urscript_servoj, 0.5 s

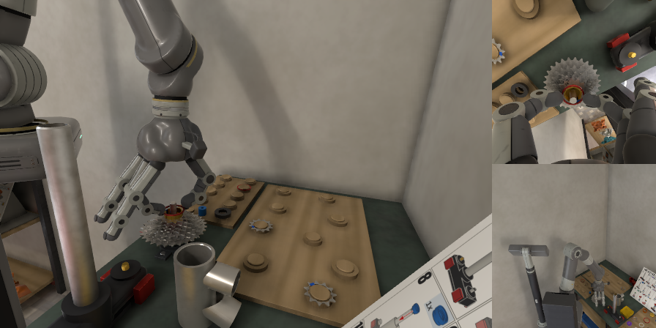R joints 18 14 -21 137 -3 36 115, 337 -219 78, -4 -1 -100, -98 -20 4, 32, tips 0 -30 158, 30 111 168, 0 25 160, -30 114 166. Torso joints 722. Camera 259 -678 320, 42 85 -31, 90 -44 4
servoj([0.3131, 0.2368, -0.3695, 2.3977, -0.0453, 0.6333, 2.0023])
rq_move(202)
set_thumb([0.000, -0.030, 0.158])
set_index([0.030, 0.111, 0.168])
set_middle([0.000, 0.025, 0.160])
set_ring([-0.030, 0.114, 0.166])
set_torso([0.722])

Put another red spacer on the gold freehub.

servoj([0.3172, 0.2486, -0.3651, 2.3995, -0.0321, 0.6180, 1.9986])
rq_move(227)
set_thumb([0.000, -0.028, 0.157])
set_middle([0.000, 0.023, 0.159])
set_ring([-0.030, 0.113, 0.166])
